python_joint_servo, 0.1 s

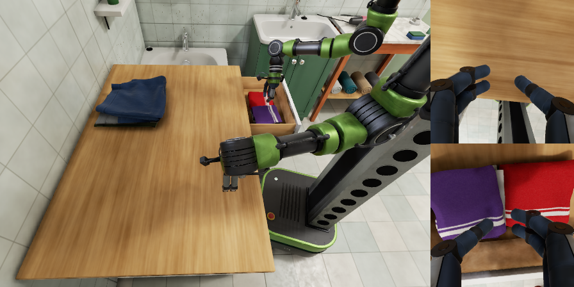R joints 17 -9 79 31 -93 50, 348 -245 826, 4 -3 -100, 31 -95 4, 23, tips 0 -21 145, 12 20 147, -12 20 147. L joints 33 -1 94 39 -100 81, 420 359 954, 0 0 -100, 34 -94 0, 32, tips 0 25 145, 12 -24 147, -12 -24 146. Torso joints 834. Base. Camera 380 705 1564, 15 -60 -78, -96 -28 3
right.servo_j([0.300, -0.150, 1.387, 0.544, -1.628, 0.871])
right.gripper.move(0.023)
right.move_thumb(0.000, -0.021, 0.145)
right.move_index(0.012, 0.020, 0.147)
right.move_middle(-0.012, 0.020, 0.147)
left.servo_j([0.574, -0.017, 1.632, 0.687, -1.750, 1.422])
left.gripper.move(0.032)
left.move_thumb(0.000, 0.025, 0.145)
left.move_index(0.012, -0.024, 0.147)
left.move_middle(-0.012, -0.024, 0.146)
torso.move(0.834)
base.move(0.000, 0.000, 0.000)

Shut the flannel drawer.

right.servo_j([0.300, -0.217, 1.523, 0.513, -1.635, 0.887])
left.move_thumb(0.000, 0.026, 0.145)
left.move_index(0.012, -0.025, 0.147)
left.move_middle(-0.012, -0.023, 0.147)
